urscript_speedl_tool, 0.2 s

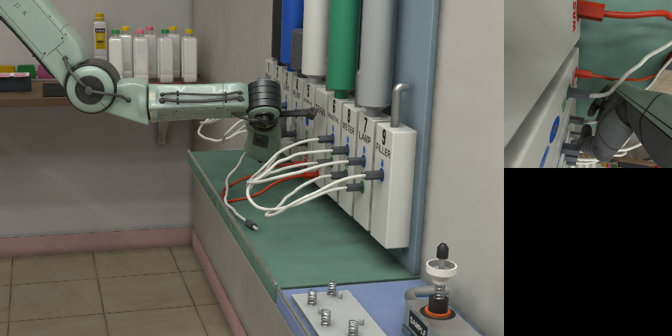R 70 437 1900, 21 0 98, -23 97 5, 10, tips 22 36 129, 24 77 131, 8 52 89, -13 49 82. Camera 552, 0 26 96, 100 -2 0

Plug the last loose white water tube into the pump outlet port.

speedl(in_tool([-0.032, 0.000, -0.067, 0.00, 0.00, 0.00]), a=5)
rq_move(224)
set_thumb([0.000, 0.000, 0.000])
set_index([-0.005, 0.003, 0.000])
set_middle([0.000, 0.000, 0.000])
set_ring([0.000, 0.003, -0.006])
